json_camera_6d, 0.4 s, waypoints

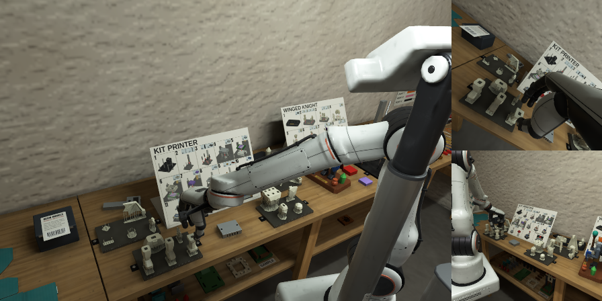R -105 248 1021, -9 84 54, -50 -51 70, 40, tips 21 36 176, 33 97 178, 9 97 178, -14 57 94, -30 56 85. Base. Camera 853, 6 -86 -51
{"arm": {"position": [-0.105, 0.248, 1.021], "rotation": [-0.861, 0.208, -0.464, -0.500, -0.509, 0.700], "gripper": 0.040, "thumb": [0.021, 0.036, 0.176], "index": [0.033, 0.097, 0.178], "middle": [0.009, 0.097, 0.178], "ring": [-0.014, 0.057, 0.094], "little": [-0.030, 0.056, 0.085]}, "base": [0.000, 0.000, 0.000]}

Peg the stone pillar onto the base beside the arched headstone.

{"arm": {"position": [-0.107, 0.276, 1.036], "rotation": [-0.861, 0.208, -0.464, -0.500, -0.509, 0.700], "gripper": 0.040, "thumb": [0.021, 0.036, 0.176], "index": [0.033, 0.097, 0.178], "middle": [0.009, 0.097, 0.178], "ring": [-0.014, 0.057, 0.094], "little": [-0.030, 0.056, 0.085]}, "base": [0.000, 0.000, 0.000]}
